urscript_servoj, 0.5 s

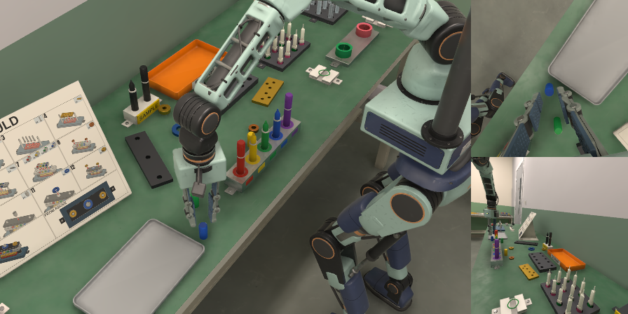R joints -54 57 32 74 -32 57 -59, 214 579 76, -1 0 -100, 50 87 0, 32. Torso joints 373. Base. Camera -387 1126 1051, 48 -52 -70, -73 -68 1
servoj([-0.9368, 0.9948, 0.5613, 1.2982, -0.5513, 0.9999, -1.0324])
rq_move(197)
set_torso([0.373])
set_base([0.000, 0.000, 0.0000])

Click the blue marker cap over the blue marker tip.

servoj([-0.9457, 1.0409, 0.5403, 1.3055, -0.5705, 0.9453, -1.0210])
